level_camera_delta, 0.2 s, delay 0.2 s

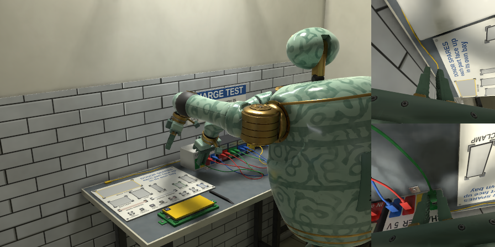R 51 552 1436, -25 91 33, -79 1 -61, 15. L -91 495 1491, -40 92 -2, 5 0 -100, 13. Base. Camera 604, -1 26 97, 100 3 0

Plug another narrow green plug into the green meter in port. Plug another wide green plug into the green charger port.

R489500515500500500485 L500499500 B500500500
